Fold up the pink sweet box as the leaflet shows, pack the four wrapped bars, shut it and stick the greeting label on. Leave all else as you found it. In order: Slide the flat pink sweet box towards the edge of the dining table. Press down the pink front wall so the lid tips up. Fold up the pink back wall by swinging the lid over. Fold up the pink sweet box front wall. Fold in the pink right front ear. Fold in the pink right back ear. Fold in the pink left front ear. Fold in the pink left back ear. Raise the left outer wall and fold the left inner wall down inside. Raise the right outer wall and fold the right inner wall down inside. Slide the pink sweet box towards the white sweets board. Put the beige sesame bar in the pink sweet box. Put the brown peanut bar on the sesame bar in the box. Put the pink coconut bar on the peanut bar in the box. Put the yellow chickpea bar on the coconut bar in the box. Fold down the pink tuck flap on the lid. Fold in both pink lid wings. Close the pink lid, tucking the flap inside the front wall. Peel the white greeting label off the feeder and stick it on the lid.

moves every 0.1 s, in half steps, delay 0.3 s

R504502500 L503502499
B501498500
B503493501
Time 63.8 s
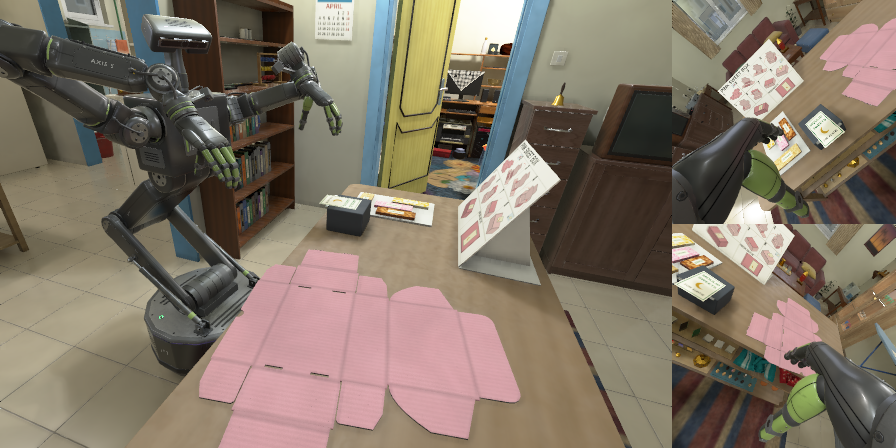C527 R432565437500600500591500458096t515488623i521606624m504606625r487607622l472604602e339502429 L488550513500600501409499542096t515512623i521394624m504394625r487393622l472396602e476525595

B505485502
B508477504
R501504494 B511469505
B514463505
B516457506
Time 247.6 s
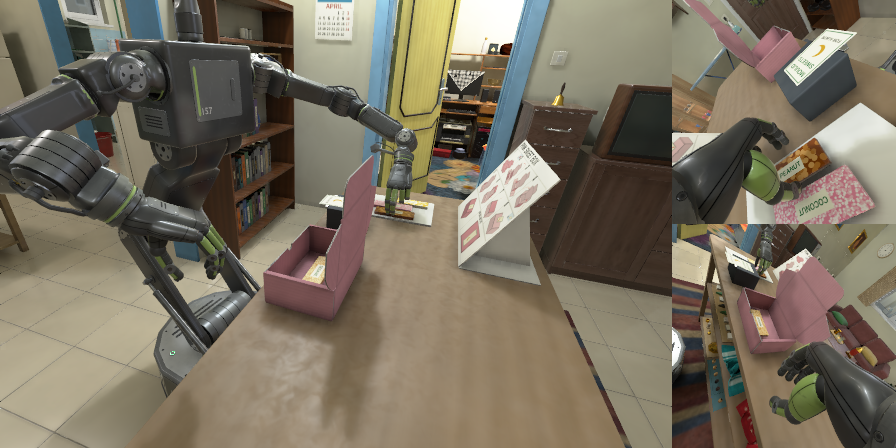C527 R446577361508600504589491545031t515523624i521570625m504570625r487570621l473572609e355541375 L551607501505600498532500595057t515489625i524417626m507417626r490460566l479461560e508535569

hold
hold
L504504502
hold
hold
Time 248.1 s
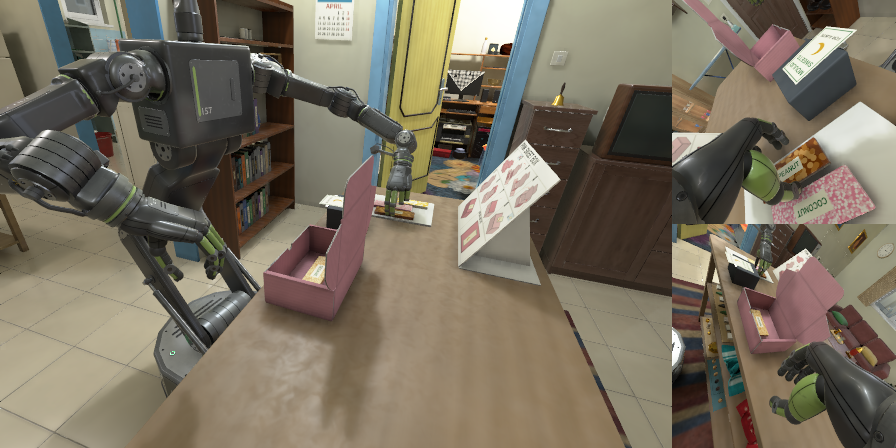C527 R446577361508600504589491545031t515523624i521570625m504570625r487570621l473572609e355541375 L551608500505600498532500595057t515489624i524417626m507417626r490460566l479461560e508536569

L503502499
L502500496
L501500494
L500504491
L499510493
L501512498
L503510499
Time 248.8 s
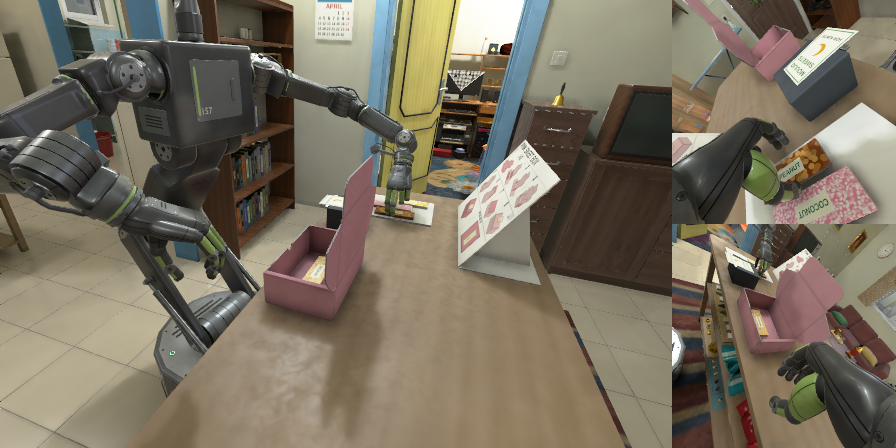C527 R446577361508600504589491545031t515523624i521570625m504570625r487570621l473572609e355541375 L551607500505600498532500595057t515489624i524417626m507417626r490460566l479461560e508536569

hold
L501506494
L498506490
L500504491500500500500
hold
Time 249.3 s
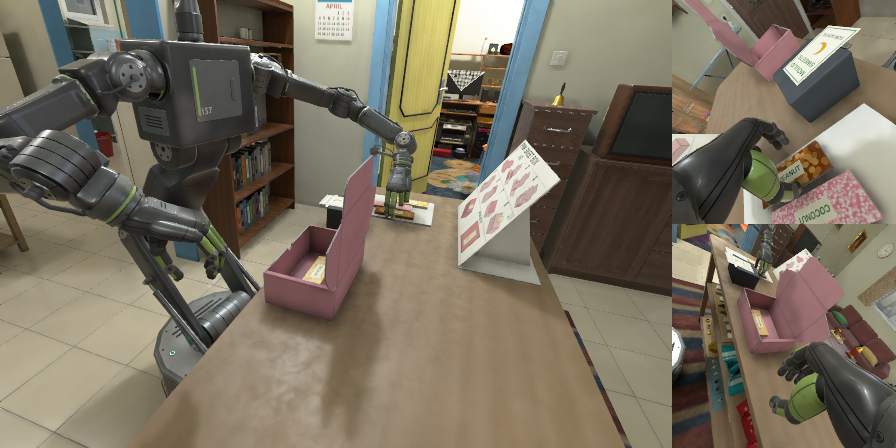C527 R446577361508600504589491545031t515523624i521570625m504570625r487570621l473572609e355541375 L550608499505600498532500595057t515489624i524417626m507417626r490460566l479461560e508536568

L503506504
L504506506
hold
hold
Lt501501500
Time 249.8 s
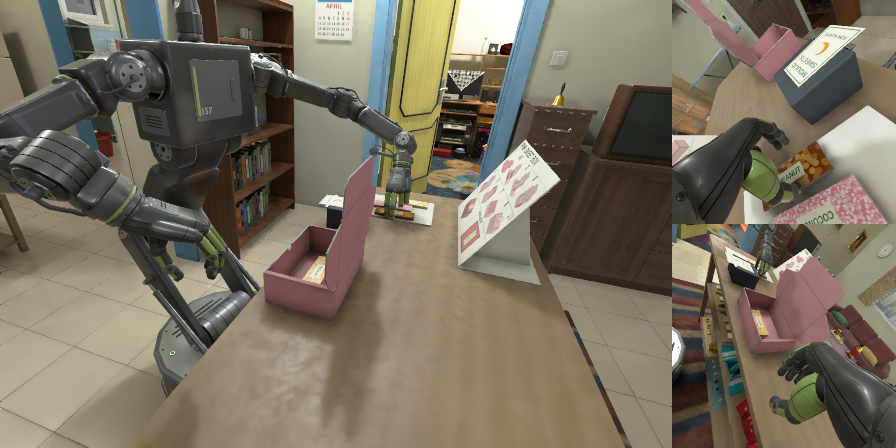C527 R446577361508600504589491545031t515523624i521570625m504570625r487570621l473572609e355541375 L550608497505600499531500595057t515489624i524417626m507417626r490460566l479461560e508536568

hold
Lt501502500
L504508502
L504512502
L504516502
L504504502t501502500
Lt501502500
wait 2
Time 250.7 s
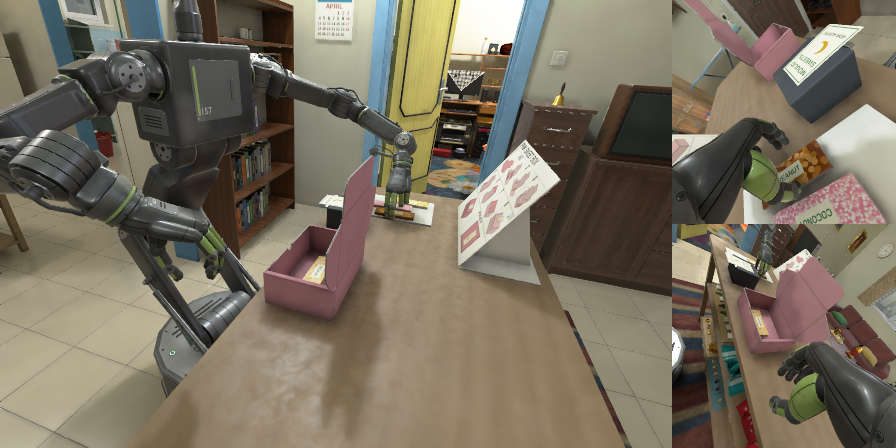C527 R446577361508600504589491545031t515523624i521570625m504570625r487570621l473572609e355541375 L550609498505600499531500595057t515489624i524417626m507417626r490460566l479461560e508537567

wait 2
L502502501
L502500501
L503500504
L505502507t500499500
L506504510t499499500
